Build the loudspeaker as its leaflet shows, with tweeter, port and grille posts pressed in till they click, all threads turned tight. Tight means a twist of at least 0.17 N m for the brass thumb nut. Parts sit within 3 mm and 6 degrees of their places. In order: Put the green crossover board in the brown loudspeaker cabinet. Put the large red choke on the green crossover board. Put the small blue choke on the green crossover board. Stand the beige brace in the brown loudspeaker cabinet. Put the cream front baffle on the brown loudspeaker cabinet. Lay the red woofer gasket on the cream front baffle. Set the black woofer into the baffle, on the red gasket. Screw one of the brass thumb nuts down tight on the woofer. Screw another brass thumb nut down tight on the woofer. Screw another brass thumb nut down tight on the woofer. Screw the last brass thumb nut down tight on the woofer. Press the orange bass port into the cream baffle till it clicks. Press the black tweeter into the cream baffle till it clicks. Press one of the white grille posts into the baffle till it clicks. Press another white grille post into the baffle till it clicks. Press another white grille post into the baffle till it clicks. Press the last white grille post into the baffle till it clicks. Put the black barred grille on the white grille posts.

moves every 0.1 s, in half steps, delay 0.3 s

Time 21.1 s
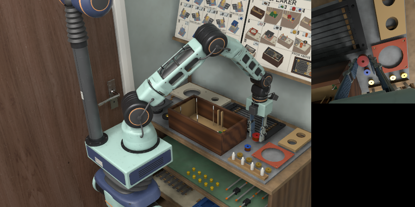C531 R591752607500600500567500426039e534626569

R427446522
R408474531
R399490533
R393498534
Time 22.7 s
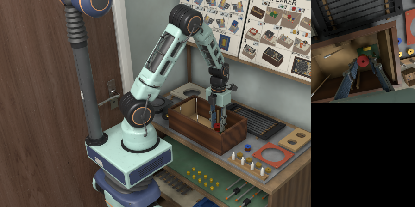C531 R550754620499600500567500426039e517614578

R500518497
R500520497
R500514500
hold
R500502500
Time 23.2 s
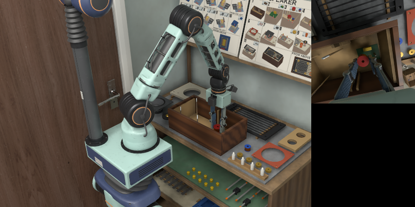C531 R550757619499600500567500426039e518615579

hold
hold
R500510500
R500522500
R500526500
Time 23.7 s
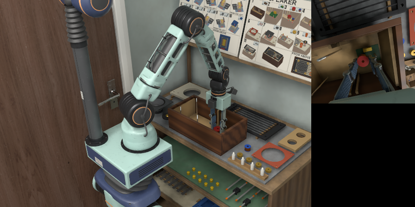C531 R550758619499600500567500426039e519616579

R500522500
R500514500
R500504500
hold
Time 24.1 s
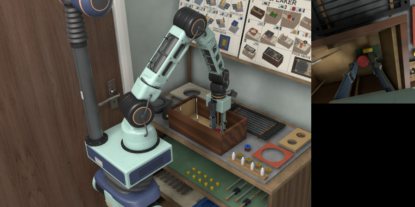C531 R550763619499600500567500426039e522619581

hold
R500502500500500500510
R500502500500500500508
hold
hold
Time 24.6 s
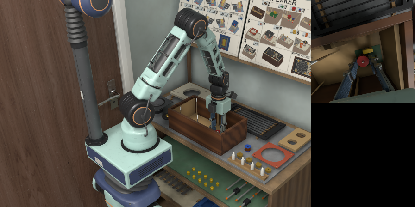C531 R550763619499600500567500426039e522619582

R500490500
R500470500
R500442500
R500416500
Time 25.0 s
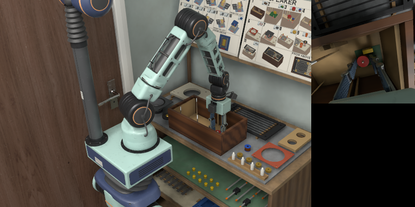C531 R550763619499600500567500426047e521619581

R505406496500502500500
R512404491500504500500
R527422478499510502493
R550446461499516502500
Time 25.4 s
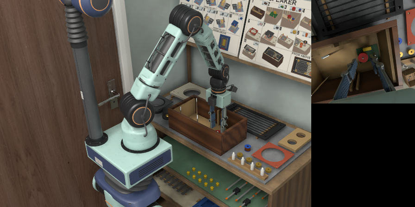C531 R550747619500600500567500426047e513611575

R570472445499522502500
R579490437500526500500
R580502435500528500500
R577512438500528500500
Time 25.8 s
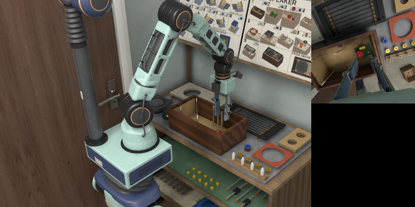C531 R560734612499600500558500419040e509607569

R567530448500522500500
R546554463498516499500e549532492
R527576478498510499500e550536501
R512590491
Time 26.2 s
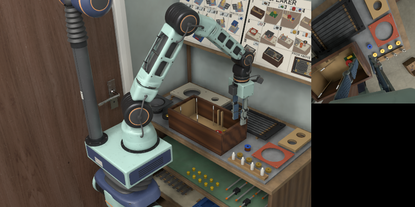C531 R576737599499600500541501409040e517611565

R503582500
R497564500
R497538500
hold
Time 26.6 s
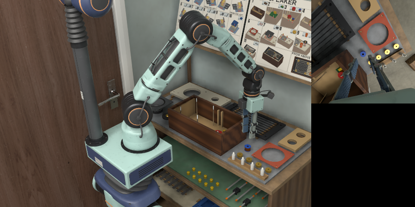C531 R579754596498600500537500407040e528620567

hold
hold
R500500500
R500504500
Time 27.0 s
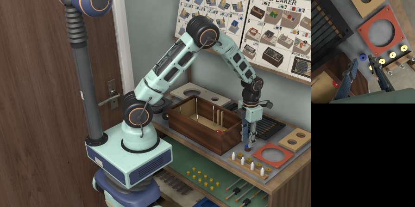C531 R579759596499600500538500407040e530622568

R500516500
R502530501
R502538501
R500534500500500500482
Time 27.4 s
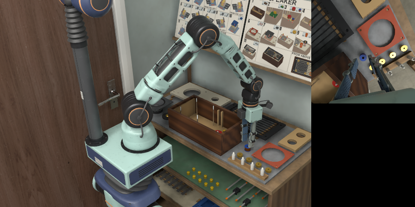C531 R579760596499600500538500407040e531623568

R501520498
hold
R500500500
R500496500
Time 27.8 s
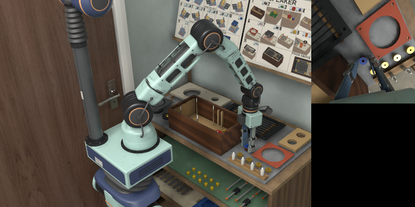C531 R579767596499600500538500407026e534627570

R500476500
R500452500501500498496
R499422502
R497402500500496500500
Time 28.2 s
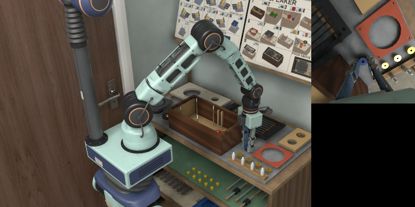C531 R579765596499600500538500407026e533626569

R492398507499480502500
R482408514499462502500
R470436522500438500500
R459460527500418500500
